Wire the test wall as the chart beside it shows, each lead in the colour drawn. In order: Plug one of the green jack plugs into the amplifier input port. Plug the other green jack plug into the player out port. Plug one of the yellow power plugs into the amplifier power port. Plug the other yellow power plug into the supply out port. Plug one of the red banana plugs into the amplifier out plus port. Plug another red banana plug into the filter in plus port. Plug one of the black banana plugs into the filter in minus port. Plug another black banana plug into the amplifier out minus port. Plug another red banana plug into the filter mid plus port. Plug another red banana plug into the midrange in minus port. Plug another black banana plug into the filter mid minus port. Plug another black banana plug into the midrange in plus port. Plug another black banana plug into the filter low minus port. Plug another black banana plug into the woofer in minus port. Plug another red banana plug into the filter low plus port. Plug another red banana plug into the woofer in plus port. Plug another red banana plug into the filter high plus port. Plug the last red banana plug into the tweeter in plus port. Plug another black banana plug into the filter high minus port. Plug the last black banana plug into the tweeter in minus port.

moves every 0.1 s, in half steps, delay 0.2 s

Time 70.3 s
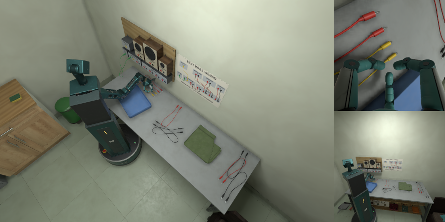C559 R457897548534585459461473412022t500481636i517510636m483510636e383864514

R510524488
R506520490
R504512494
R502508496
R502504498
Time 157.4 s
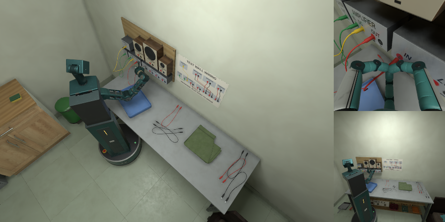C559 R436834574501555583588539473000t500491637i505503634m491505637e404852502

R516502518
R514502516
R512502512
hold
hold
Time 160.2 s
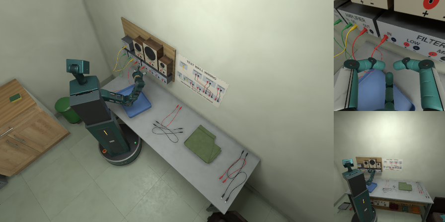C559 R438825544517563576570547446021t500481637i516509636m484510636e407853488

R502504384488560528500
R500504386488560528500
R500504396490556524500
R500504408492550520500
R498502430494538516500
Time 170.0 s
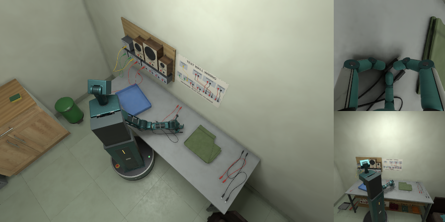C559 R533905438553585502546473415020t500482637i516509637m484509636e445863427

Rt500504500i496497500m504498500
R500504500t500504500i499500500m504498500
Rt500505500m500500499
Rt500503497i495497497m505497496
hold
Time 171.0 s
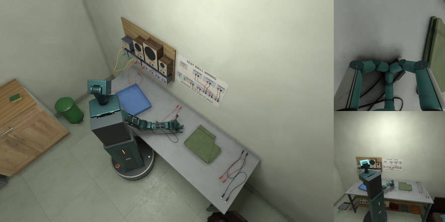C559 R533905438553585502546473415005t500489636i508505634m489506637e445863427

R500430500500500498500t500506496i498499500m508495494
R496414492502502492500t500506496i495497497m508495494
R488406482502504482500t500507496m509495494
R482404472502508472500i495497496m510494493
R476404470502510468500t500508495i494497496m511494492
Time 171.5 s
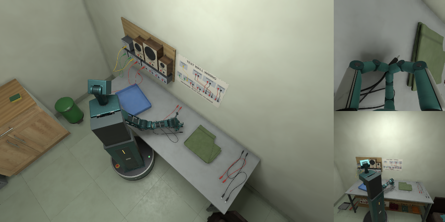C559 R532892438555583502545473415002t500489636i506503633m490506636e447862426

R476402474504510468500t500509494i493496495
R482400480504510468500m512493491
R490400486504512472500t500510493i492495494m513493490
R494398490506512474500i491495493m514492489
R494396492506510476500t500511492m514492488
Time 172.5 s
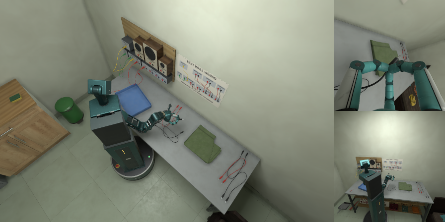C559 R526837429588547494512465407001t500490637i505503634m491505637e446862421

R494396496506506478500t500514489i487492488
R496396494506506480500t500515489m519489483
R496396496506504482500
R494396498508504482500
R494396498508502484500i486492487
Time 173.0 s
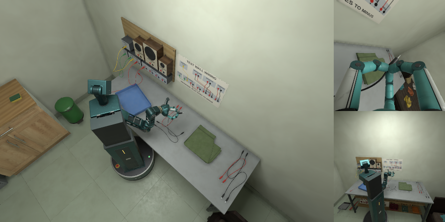C559 R525809427595529490500468405001t500490637i505503634m491505637e455851419

R494394498506502484500
R496396498506502486500
R496396502506500486500
R496396502504500488500
R496396500504500490500
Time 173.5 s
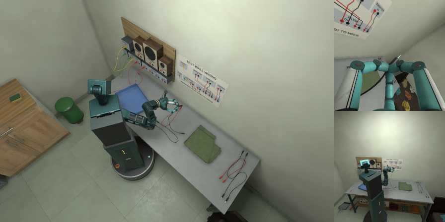C559 R524780427598516489494475403000t500490637i505503634m491505638e465833416

R496394500504500490500
R496394498504502492500
R496394498506502492500
R496394500506500492500
R496396500508500490500
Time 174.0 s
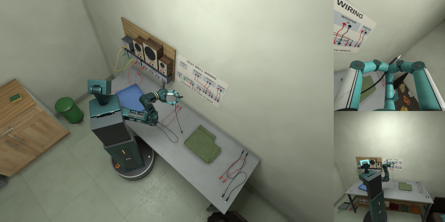C559 R523752427599507489491480402000t500490637i505503634m491505637e471810414

R494396498508500488500
R494400498508500486500t500516487i485491485m520489481
R496406498508500488500t500515488i486492486m519489482
R496416498508500490500t500516487i485491485m520489481
R496428498506498492500t500515489i486492487m519489483
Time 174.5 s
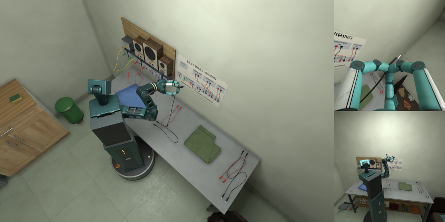C559 R522724427599499490490487401000t500490637i504503634m491505637e471788414

R498444498504498494500
R498456500
R498470500502500498500t500515488
hold
R500498500
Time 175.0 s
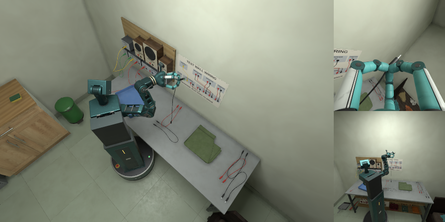C559 R521706426599495490490493401000t500490637i504503635m491505638e468774413

hold
hold
hold
hold
hold
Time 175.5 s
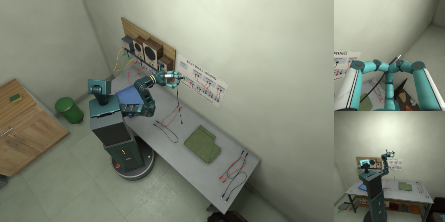C559 R521705426599494490490494401000t500490637i504503635m491505638e467773413

hold
hold
hold
hold
hold
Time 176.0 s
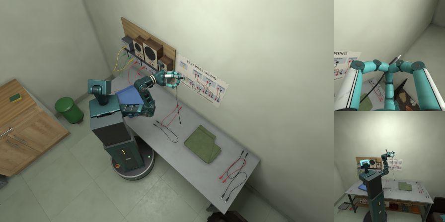C559 R521705426599494490490494401000t500490637i504503635m491505638e468773413

hold
hold
hold
hold
hold
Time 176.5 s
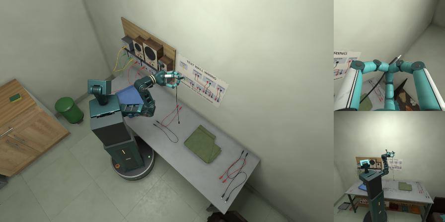C559 R521705426599494490490494401000t500490637i504503635m491505638e468773413

hold
hold
hold
Rm519489482
hold
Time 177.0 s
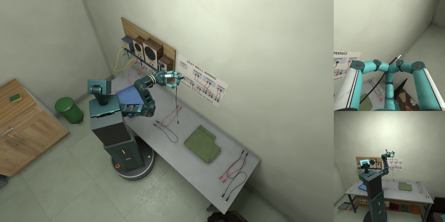C559 R521705426599494490490494401000t500490637i504503635m491505638e468773413

hold
hold
hold
hold
hold
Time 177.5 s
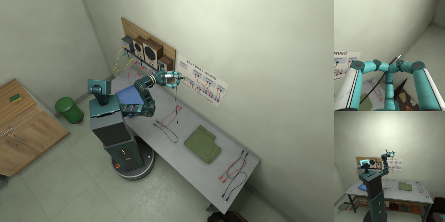C559 R521705426599494490490494401000t500490637i504503635m491505638e468773413

hold
hold
hold
hold
hold
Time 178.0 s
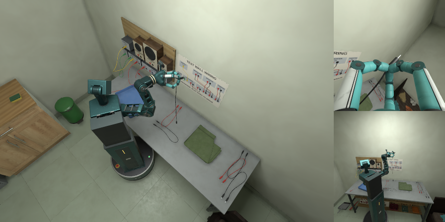C559 R521705426599494490490494401000t500490637i505503635m491505638e468773413

hold
hold
hold
hold
hold
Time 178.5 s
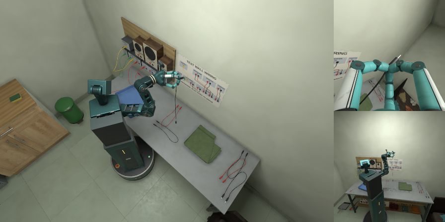C559 R521705426599494490490494401000t500490637i505503635m491505638e468773413

hold
hold
hold
hold
hold
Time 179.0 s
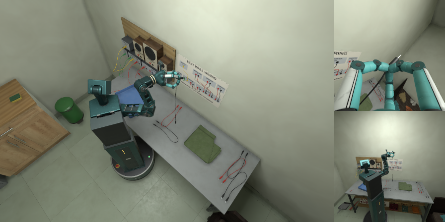C559 R521705426599494490490494401000t500490637i505503635m491505638e468773413

hold
hold
hold
hold
hold
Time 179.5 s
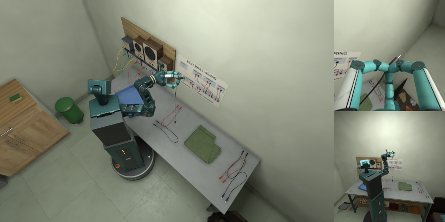C559 R521705426599494490490494401000t500490637i505503635m491505638e468773413

hold
hold
hold
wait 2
R496504510500498502500
R494510518502496502500
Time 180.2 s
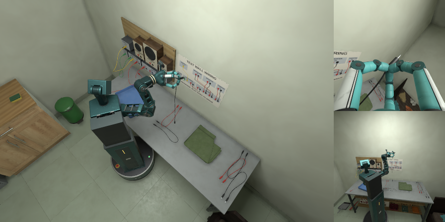C559 R521705426599494490490494401000t500490637i505503635m491505638e468773413

R492514528502494502500
R490518532502492502500
R486520538502492504500
R486526544502492504500
R484528550500490504500
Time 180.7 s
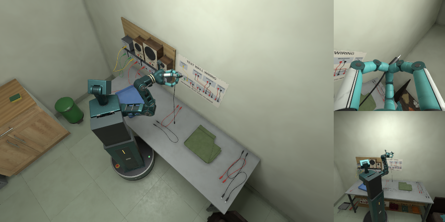C559 R519708433600496495495495400000t500490638i505503635m491505638e469775416

R482532556500488504500
R480534564500488504500
R478538570502486504500
R476540576502486506500
R474544582502484508500
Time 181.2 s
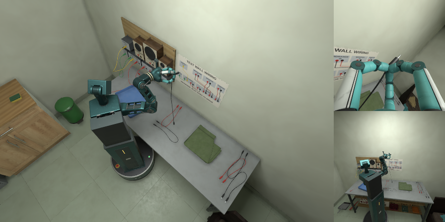C559 R514717448600499505505495400000t500490638i505503634m491505638e471780425

R472550588504482508500
R472556590504480508500
R470566592504478508500
R468574592502478508500t500516487i484491485m520488480
R466580586498476506500t500516488i485492487m519489482
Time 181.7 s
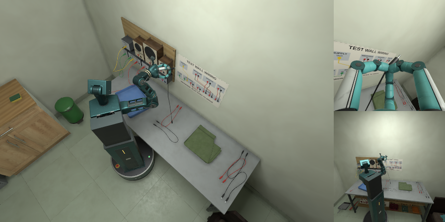C559 R507730471598505521521499402000t500490638i505503634m491505638e472790443

R464584584496476506500
R460584580498476508500t500516487i484491486m520488481
R452580582498474510500i485491486
R444572586500474514500t500517486i483490484m522488479
R440562588502476518500t500519484i481489481m523486476
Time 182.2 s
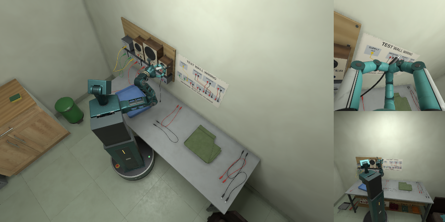C559 R497752494590511541541500409000t500490638i505503635m491505638e468808459

R434558588500476520500i482490482
R432560586498476520500t500516487i485491486m520489481
R432568578494476520500
R432576568492476518500
R434584560490474514500
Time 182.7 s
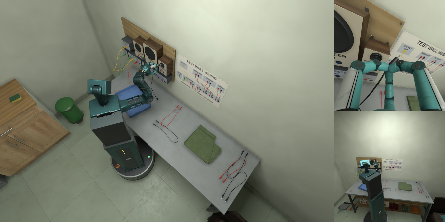C559 R480770518576525560560508420000t500490638i505503635m491505638e458821475

R434588556490474512500
R436592554488474510500t500517487i484491485m521488480
R436594554486474512500t500516487i485491486m520489481
R438594554486474514500
R438592554486474516500
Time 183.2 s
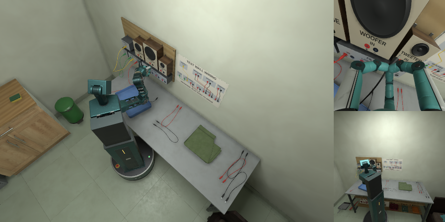C559 R462794534557540572575509435000t500490638i505503635m491505638e445837482

R434592552484476516500
R430590546482474516500
R424590538482474516500
R424588534482474516500t500517486i484491485m521488480
R438578538482474516500t500516487i485491486m520489481
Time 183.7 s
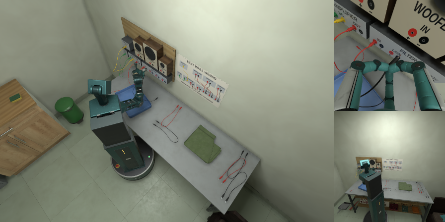C559 R443819547533557575587512452000t500490638i505503635m491505638e431851484

R462564544484478514500t500517486i484491485m521488480
R496538544492486508500
R520512538
R522498520t500518485i482490483m523487477
R510498506500500500500m522487478
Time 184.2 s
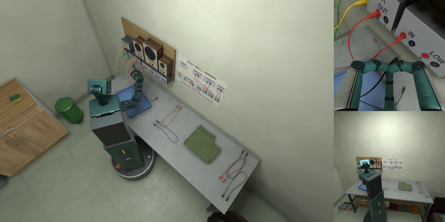C559 R433836558514569571593516467000t500490638i505503635m491505638e423857484

Rt500516487i485491486m520489481
hold
hold
hold
hold
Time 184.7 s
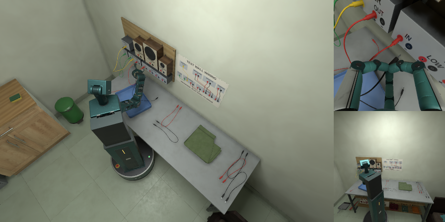C559 R435835560514569572593516467000t500490638i505503635m491505638e424855484

hold
hold
hold
hold
R506498508
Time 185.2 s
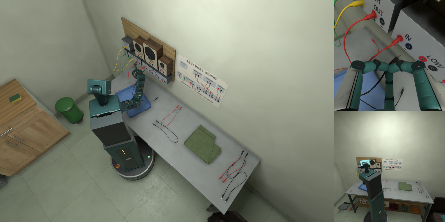C559 R435835560514569572593516467000t500490638i505503635m491505638e424855484

R512496516502502498500
R516496522502504498500
R518496522
R516496520502502500500
R514498514
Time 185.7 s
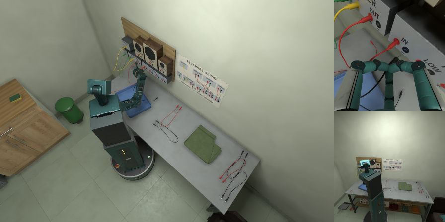C559 R438835563515568572592516465000t500490638i505503635m491505638e425854485

R512500512
R510500510
R508500508
R506498506
hold
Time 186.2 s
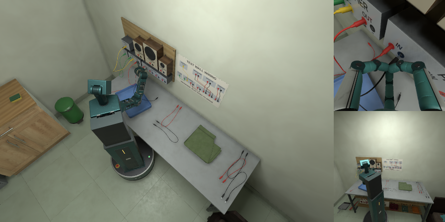C559 R441834567516567572592516465000t500490638i505503635m491505638e426852487

R502500502t500517487i484491485m521488480
Rt500516487i485491486m520488481
Rt500518485i483490483m522487478
Rt500520483i480489480m525486474
R506502508t500521481i479488478m525485472
R512502514
R516500516
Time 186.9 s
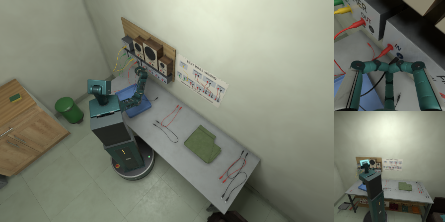C559 R441834567516567572592516465000t500490638i505503635m491505638e426851487

R516502514
R516502516
R518502518
hold
hold
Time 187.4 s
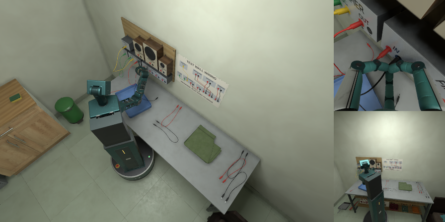C559 R443834569515567572592516465000t500490638i505503635m491505638e427850488

R506502506
R502502502
R498502498
R496500496
R496500496t500520484i481489481m524486475
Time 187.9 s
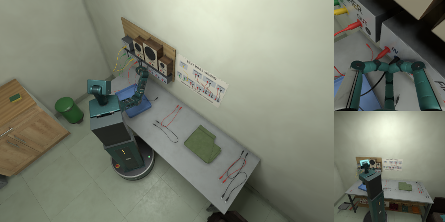C559 R443834570516567572592516465000t500490638i505503635m491505638e427850488

Rt500517486i484491485m521488479
R494500496t500519484i482490482m523487476
Rt500520482i480489479m525486473
Rt500521481i480488478m525485472
R496498498t500514487i486492486m519489480
R498498498t500501495i500500496m505497492
R498496496t500492499i510506501m494504497
R496494494t500490500i512507502m492505498
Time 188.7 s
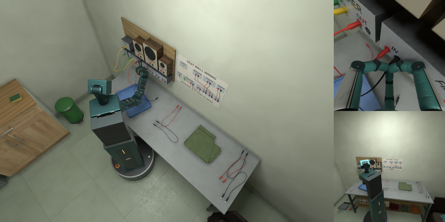C559 R443834569516567572592516465000t500490638i505503635m491505639e427850487

R496484484t500490501i510506503m491505500
R494474472t500496500m495503501
R492458454t500500499m499501501
R496446436498502500500
R522452418496506498500t500501500
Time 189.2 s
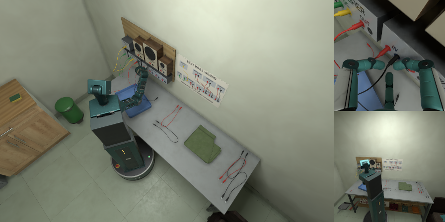C559 R442831566516567572592516465022t500480637i516509636m483510636e428849487

R552470408494508498500
R572504408492508500500
R580536414492508502500
R574564420494506504500
R560580424496506502500
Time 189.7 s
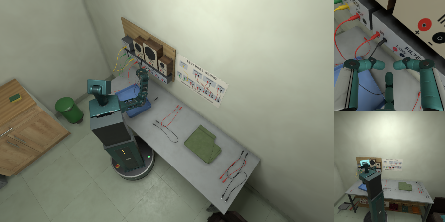C559 R451823545520569569591514460022t500481637i516509636m483510637e438847481

R542596434494510498500
R528608446492512496500
R524614454488512496500
R524616456486508496500
R518616460484506494500
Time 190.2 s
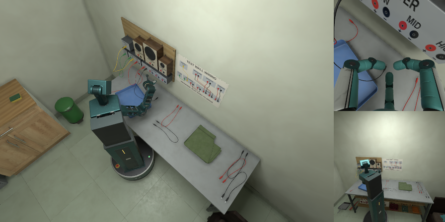C559 R466845527525573564587512452022t500481637i516509636m483510637e437862462

R508616472478504494500
R482596506468506488500
R460576536462510480500
R456564542460508478500
R466560532464504482500
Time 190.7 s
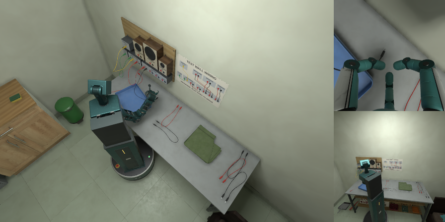C559 R468875519533581548584497446022t500481637i516509636m483510637e424873455

R490554518476502490500
R510546510
R514526506
hold
hold
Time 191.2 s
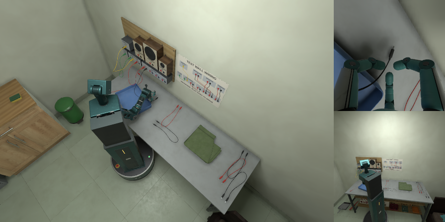C559 R463891526546585525580473447022t500481637i516509636m483510637e415875461

hold
hold
hold
R502502496500494500500
R504504494500486500500
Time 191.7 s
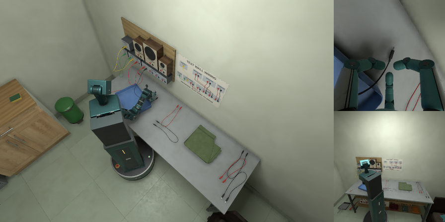C559 R464892526546585526580473447022t500481637i516509636m483510637e415875461

R510514494502476500500
R518524496502470500500
R522534498500468500500
R522534502500472500500
R518534506500482500500
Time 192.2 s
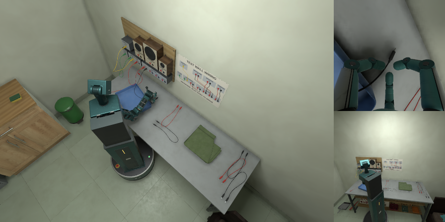C559 R467896525540585534589473463022t500481637i516509636m483510637e417875459

R516532510500490500500
R510526510
R508518508
R504512506
R502506504
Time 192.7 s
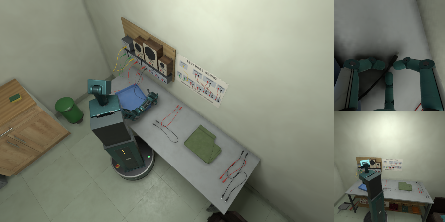C559 R471904527535585539593473474022t500481637i516509636m483510637e420873459

hold
hold
R500500500
hold
Rt500503500i498499500m503499500
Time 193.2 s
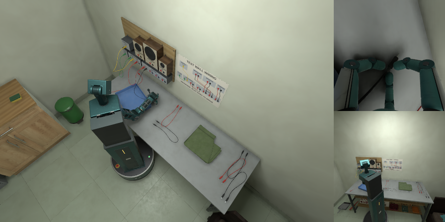C559 R471905528535585539593473474022t500481637i516509636m483510637e420873459

R500502500t500505500i496498500m504497500
Rm505497500
R500502500t500504500i496498500m505497500
R500504500t500504500i496498500m505497500
Rt500504500i496498500m505497500
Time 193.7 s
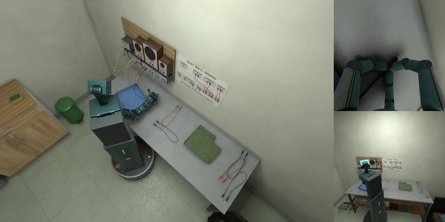C559 R471905528535585539593473474013t500486637i513508636m487507637e420873459

R500504500t500499500i500500501m505497500
Rt500503497i496498497m505497496
hold
hold
Rt500504498
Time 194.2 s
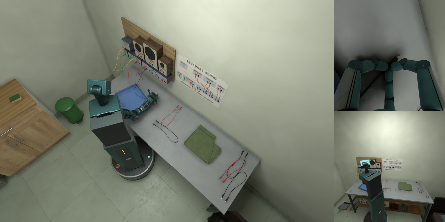C559 R471906528536585539593473474007t500487636i511506636m491505638e420873459

Rm505497495
Rt500505497i497498499m506496494
R500500500
R500484500t500506496m507495493
R500462500i497498500m508495493
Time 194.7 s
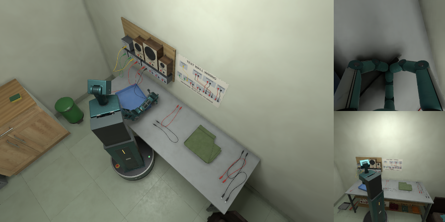C559 R471906528536585539593473474005t500488636i508505633m491505637e420873459

R504434502506502500500t500507496i495497497m509495493
R508418502512506504500i495497497m510494493
R510406486526508514500t500508495i494497496m511494491
R510402468540510526500t500508495i494496496m512493491
R504396462544508530500t500509494i493496495m513493490
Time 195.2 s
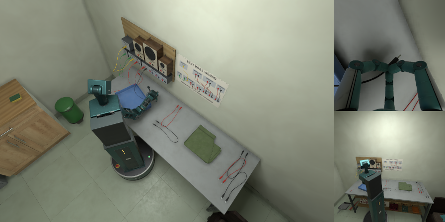C559 R472891528535583543593477470002t500489636i506503633m491505637e423871461

R492388466538506528500t500510493m514492489
R482382484528504520500i492495494
R474382504518502512500t500511492i491495493m515491487
R466384522510500508500m516491487
R458388530506500506500t500512492i490494492m517490486
